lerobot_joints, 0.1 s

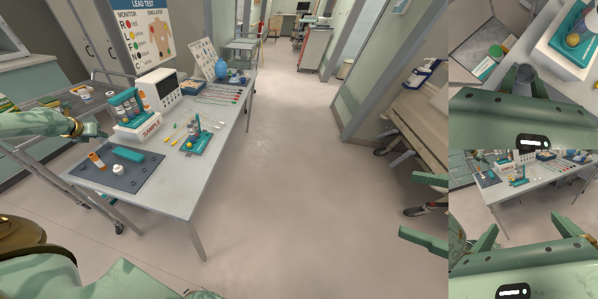R joints 25 44 18 136 -111 100 -61, 416 -214 257, 36 82 -45, 93 -32 17, 110. L joints 50 101 -67 84 92 -29 -148, 439 729 81, 55 32 -77, 49 -87 -1, 31. Torso joints 236. Base. Camera 186 33 493, 66 28 -70, 39 -92 0
{"right_j1.pos": 25.0, "right_j2.pos": 44.4, "right_j3.pos": 17.6, "right_j4.pos": 135.5, "right_j5.pos": -110.8, "right_j6.pos": 100.0, "right_j7.pos": -60.6, "right_grip.pos": 100, "left_j1.pos": 50.3, "left_j2.pos": 100.9, "left_j3.pos": -66.9, "left_j4.pos": 83.7, "left_j5.pos": 91.9, "left_j6.pos": -28.7, "left_j7.pos": -147.6, "left_grip.pos": 28, "t1.pos": 236.0, "forward.pos": 0.0, "left.pos": 0.0, "turn_left.pos": 0.0}

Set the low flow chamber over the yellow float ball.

{"right_j1.pos": 25.0, "right_j2.pos": 44.4, "right_j3.pos": 17.7, "right_j4.pos": 135.5, "right_j5.pos": -110.8, "right_j6.pos": 100.0, "right_j7.pos": -60.7, "right_grip.pos": 100, "left_j1.pos": 50.9, "left_j2.pos": 104.3, "left_j3.pos": -63.7, "left_j4.pos": 88.8, "left_j5.pos": 91.3, "left_j6.pos": -33.5, "left_j7.pos": -143.0, "left_grip.pos": 0, "t1.pos": 236.0, "forward.pos": 0.1, "left.pos": -0.3, "turn_left.pos": 0.0}
